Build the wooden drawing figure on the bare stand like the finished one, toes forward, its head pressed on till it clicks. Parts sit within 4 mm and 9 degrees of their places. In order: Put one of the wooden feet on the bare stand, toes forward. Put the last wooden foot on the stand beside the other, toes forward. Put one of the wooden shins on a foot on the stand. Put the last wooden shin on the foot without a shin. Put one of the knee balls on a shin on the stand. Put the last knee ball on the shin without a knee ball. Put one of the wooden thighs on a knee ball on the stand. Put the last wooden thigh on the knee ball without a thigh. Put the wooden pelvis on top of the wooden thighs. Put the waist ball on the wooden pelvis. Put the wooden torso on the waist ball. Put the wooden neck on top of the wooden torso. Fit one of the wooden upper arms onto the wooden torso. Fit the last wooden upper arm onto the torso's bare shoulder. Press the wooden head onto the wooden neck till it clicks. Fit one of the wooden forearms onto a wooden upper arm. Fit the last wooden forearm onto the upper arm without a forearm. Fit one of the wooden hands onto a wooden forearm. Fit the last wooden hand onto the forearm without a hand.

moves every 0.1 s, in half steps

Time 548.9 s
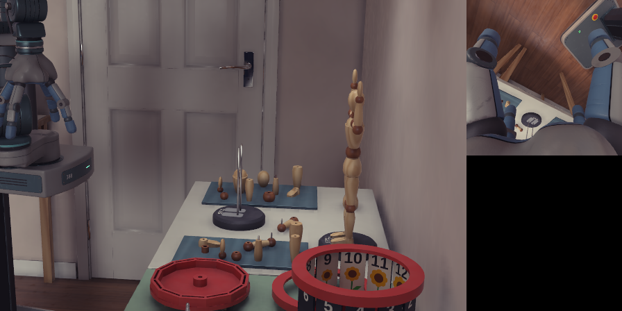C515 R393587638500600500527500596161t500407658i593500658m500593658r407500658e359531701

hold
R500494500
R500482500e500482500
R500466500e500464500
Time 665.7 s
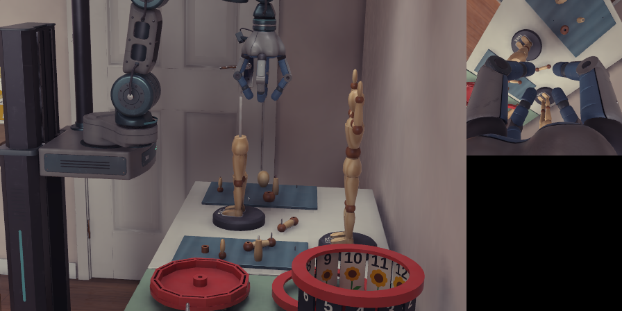C515 R525580695499600500599501490046t500467657i532500658m500532657r468500657e454515701

R521594553500490498500
R517596552500490498500
R514598546502490500500
R512600543502492500500
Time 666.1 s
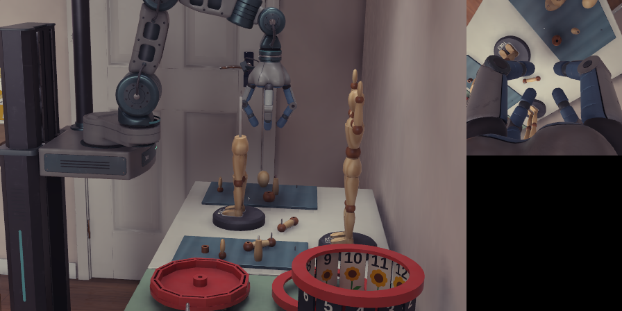C515 R529601706499600500600501497047t500467657i533500658m500533657r467500657e460516704

R511602539502492498500
R508602535500492498500
R505604530500490498500
R504606526500490500500
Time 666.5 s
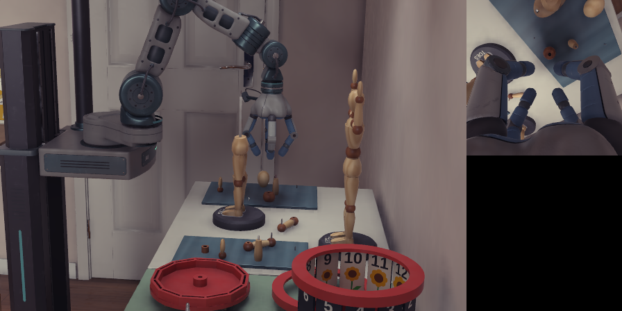C515 R531623714500600500600500503047t500467657i533500658m500533657r467500657e471519707

R503604518502492500500
R502598512502494498500
R501576504500494498500
R500550502
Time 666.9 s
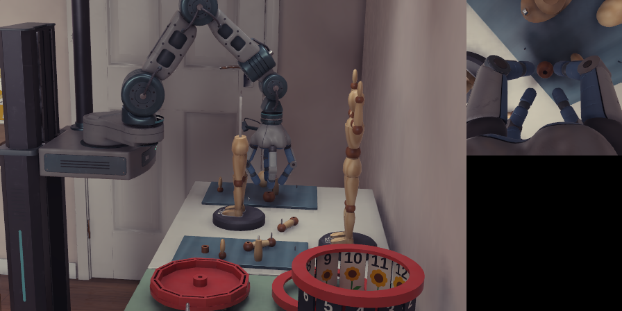C515 R531643717499600500600501508047t500467657i533500658m500533657r467500657e483525710

R500522500
R500506498
hold
hold
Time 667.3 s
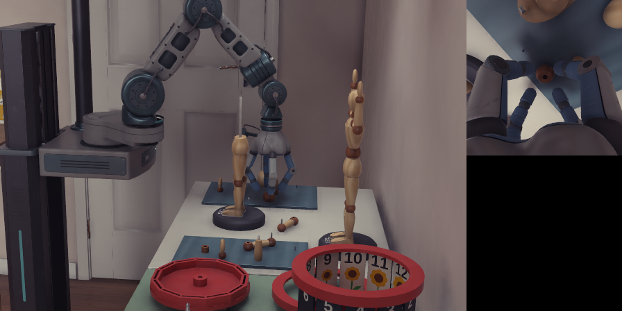C515 R531646716500600500600500509047t500467657i533500658m500533657r467500657e485526710

R500510500
R500520502e508514497
R500524502e510516498
R500522500
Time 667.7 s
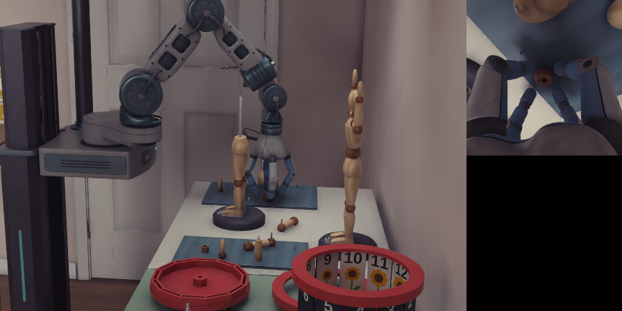C515 R531649717500600500600500509047t500467657i533500658m500533657r467500657e486528710

R500516500
hold
hold
R500500500t500504500i495500500m500496500r504500500
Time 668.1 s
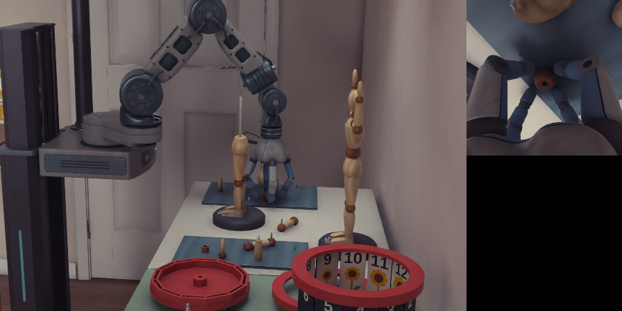C515 R531651717500600500600500509047t500467657i533500658m500533657r467500657e488529710

hold
Rt500504500i495500500m500496500r504500500
Rt500504500i495500500m500496500r504500500
Rt500504500i495500500m500496500r504500500
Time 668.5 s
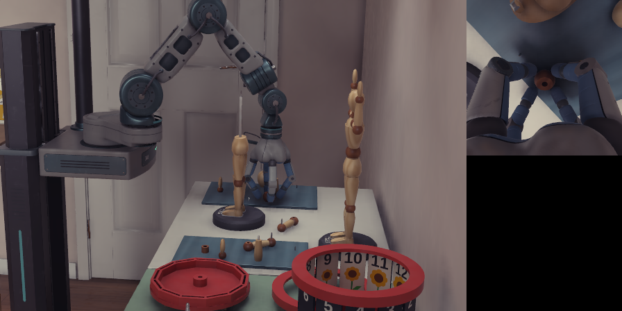C515 R532651717500600500600500509039t500471657i528500658m500529657r471500657e488529710

Rt500504500i495500500m500496500r504500500
Rt500504500i495500500m500496500r504500500
Rt500504500i494500500m500496500r504500500
Rt500504500i494500500m500496500r502500500
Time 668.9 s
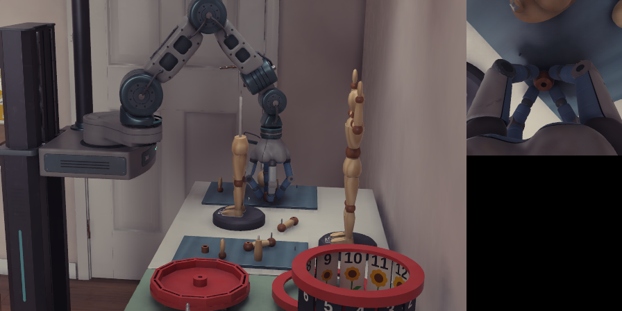C515 R532651717500600500600500509030t500476657i523500658m500525657r475500658e488529710

Rt500501499i497500498m500498499r502500499
Rt500503498i493500496m500494497r507500497
Rt500505498i491500495m500491496r510500496
Rt500505498
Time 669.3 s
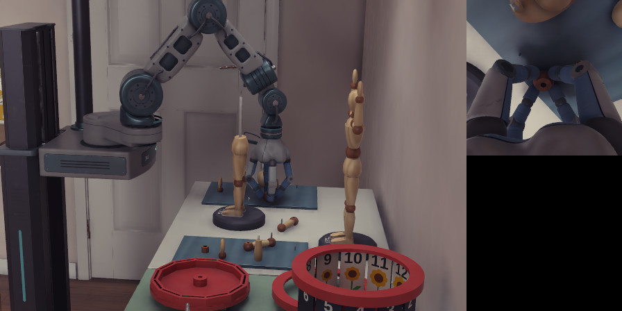C515 R532651717500600500600500509028t500477657i522500657m500524657r475500657e488529710

Rm500492497
Ri491500496r509500496
hold
Rm500492496r510500496
R500498500i490500496m500491496
R500484500t500505498
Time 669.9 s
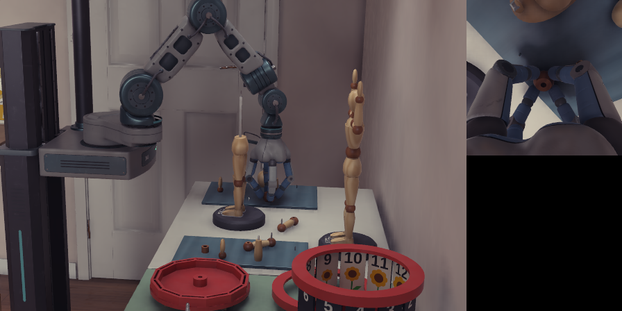C515 R532651717500600500600500509027t500477657i522500657m500523657r476500657e487529710

R500464500
R500434500i489500495r511500495
R500410500
R497396496t500506498m500490496r512500495
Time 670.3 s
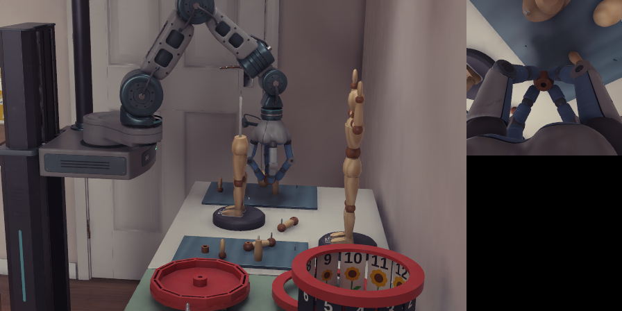C515 R532636717500600500600500509027t500477657i522500657m500523657r476500657e480524709

R493392493t500506497i488500494m500489495
R490392488500494500500
R487392484500488502500
R484394478500482502500
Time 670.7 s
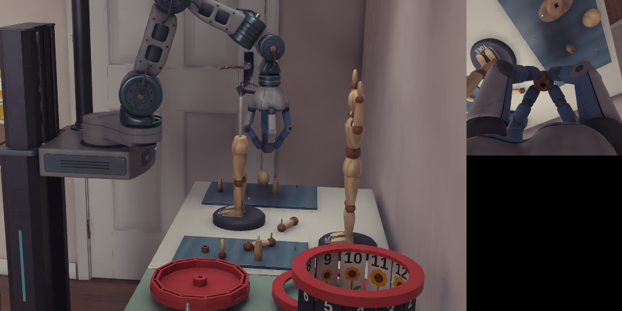C515 R529612714500600500599500515027t500478656i521500657m500523657r476500657e466517706

R481394473500476502500
R478396467500474502500
R475398464500474502500
R473402460498476500500
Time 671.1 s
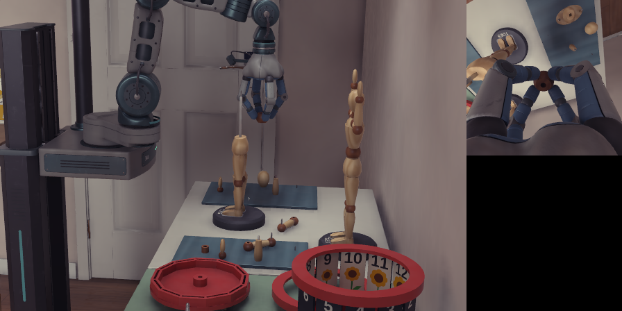C515 R524591707500600500595499533027t500478656i521500657m500523657r476500657e454515703

R470406455498476500500
R466410447500474502500
R465414441500474502500
R464422431500474502500
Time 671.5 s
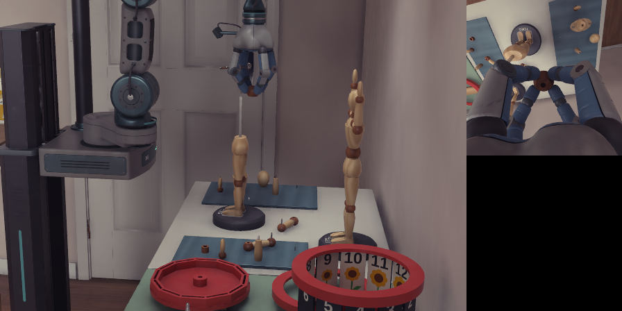C515 R517572696501600500587499549027t500478656i521500657m500523657r476500657e446514701

R463432427500476502500
R469456426500486502500
R476480433500494500500
R485504450
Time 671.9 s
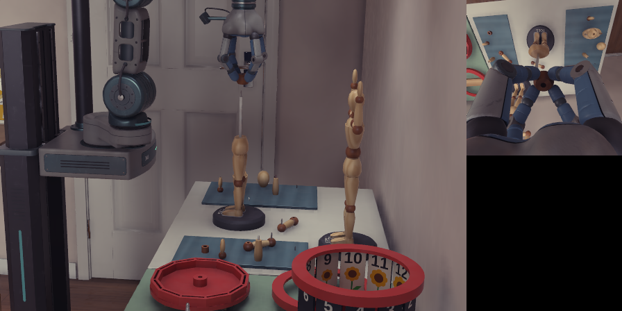C515 R511564681501600500582499557027t500478656i521500657m500523657r476500657e442514698

R493516471
R498514488
hold
R500500498
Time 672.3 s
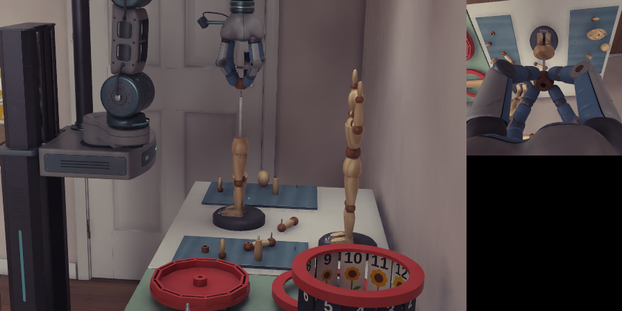C515 R510566679500600500582500557027t500478656i521500657m500523657r476500657e442514697

Rt500505498i489500495m499489495r513500494
hold
Rm499489495
Rm499489495
R500504502m499489495
R500510502m499489495
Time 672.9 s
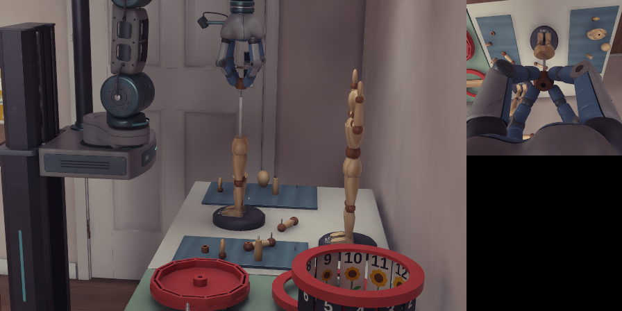C515 R510566679500600500582500557027t500478656i521500657m500523657r476500657e442514697

R500514502m499489495
R500522500m499489495e494500491
R498536500m499489495
R498558500500500500500m499489495
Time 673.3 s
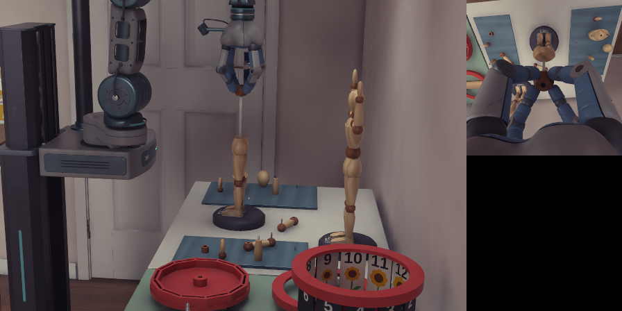C515 R510572679500600500582500557027t500478656i521500657m500523657r476500657e440514696

R500578502m498489495
R502590500m498489495
R500590498m498489495
R498574500m498489495
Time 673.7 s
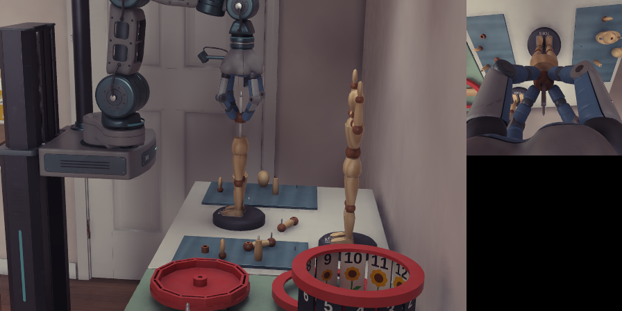C515 R510590679500600500582500557027t500478656i521500657m500523657r476500657e441514695

R500550502m498489495
R500526500m498489495
R500510500m498489495
Rm498489495
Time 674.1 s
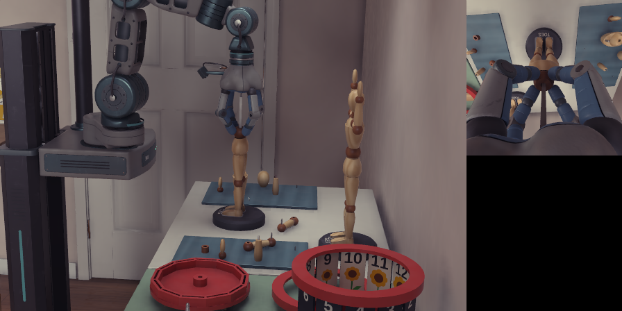C515 R510597679500600500582500557027t500478656i521500657m500523657r476500657e442514695

Rm498489495
Rm498489495
Rt500503499i494500498m499494498r507500497
Rt500499500i499500500m500499500r499500500
Rt500498500i502500500m500502500r498500500
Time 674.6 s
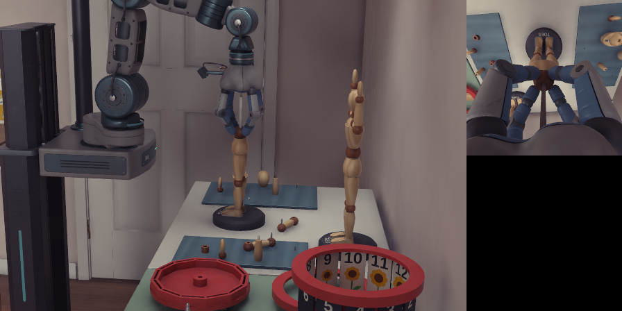C515 R510597679500600500582500557028t500477657i522500658m500524657r475500657e442514695

Rt500496500i504500500m500504500r496500500
Rt500493500i510500499m500508500r493500500
Rt500493501r493500500
Ri507500500r496500500
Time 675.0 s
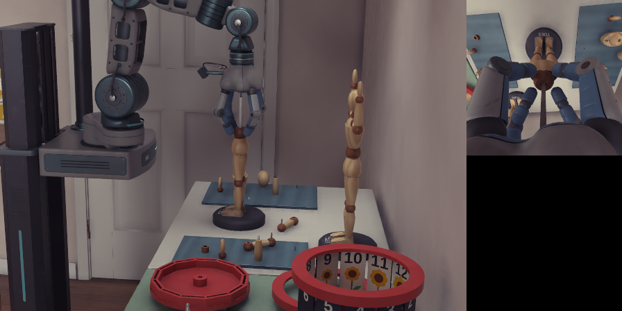C515 R510597679500600500582500557042t500470657i531500657m500531657r468500657e442514695

hold
Rt500499500
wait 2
R500484500
R500462500
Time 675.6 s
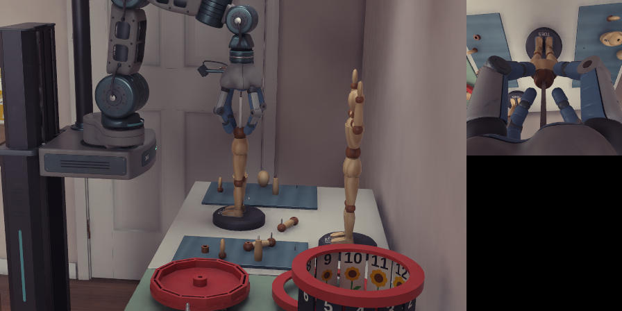C515 R510595679500600500582500557045t500468657i532500657m500532657r468500657e442514695

R500432500
R500410502
R504402511
R506410523500498502500
